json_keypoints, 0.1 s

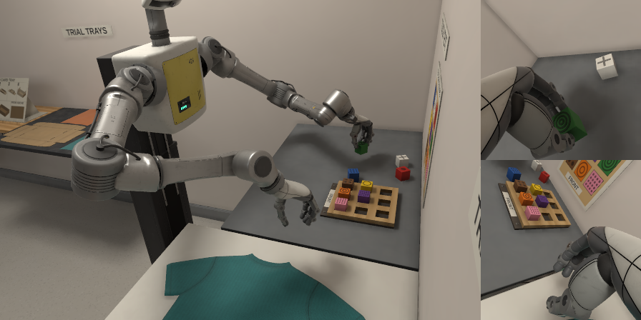R 584 -266 913, -2 0 -100, 76 64 -2, 38, tips 14 24 134, 25 78 136, 7 78 136, -11 79 131. L 680 336 861, 2 1 -100, -65 -76 -2, 31, tips 15 -27 134, 25 -74 135, 6 -74 136, -11 -68 131. Base. Camera 831 -1017 1528, -41 78 -47, 91 41 -11
{"right": {"points": [586.6, -266.7, 1032.6, 561.6, -285.1, 913.0, 606.2, -247.5, 912.1], "thumb": [14.1, 23.5, 134.1], "index": [25.4, 77.8, 135.8], "middle": [6.9, 78.3, 135.9], "ring": [-11.3, 78.7, 131.2]}, "left": {"points": [677.5, 334.1, 981.3, 663.6, 316.1, 860.7, 696.6, 355.1, 861.9], "thumb": [14.7, -26.9, 134.0], "index": [25.0, -74.1, 135.4], "middle": [6.1, -74.3, 135.5], "ring": [-11.3, -68.3, 131.2]}, "base": [0.0, 0.0, 0.000]}

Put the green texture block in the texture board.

{"right": {"points": [586.4, -266.9, 1032.3, 561.5, -285.2, 912.8, 606.1, -247.7, 911.9], "thumb": [14.2, 23.8, 134.1], "index": [24.6, 77.7, 135.5], "middle": [7.1, 78.9, 135.9], "ring": [-11.2, 79.1, 131.2]}, "left": {"points": [682.1, 309.5, 999.9, 671.1, 297.8, 879.6, 696.0, 323.9, 880.2], "thumb": [15.7, -42.4, 130.5], "index": [24.1, -64.5, 133.0], "middle": [5.9, -67.5, 133.4], "ring": [-11.4, -68.5, 131.2]}, "base": [0.1, 0.0, 0.000]}
